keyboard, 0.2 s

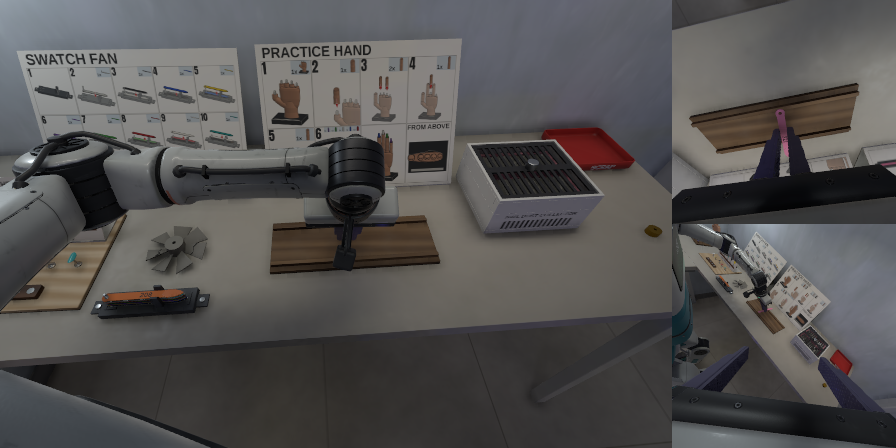R 414 94 35, -37 64 68, 69 -29 66, 128. L 19 463 387, -1 90 43, -100 0 -2, 12. Base. Head 17 49. Camera 517, 0 75 66, 100 0 0

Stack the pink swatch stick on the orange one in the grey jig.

L> a34 r13 s4 e8 x3
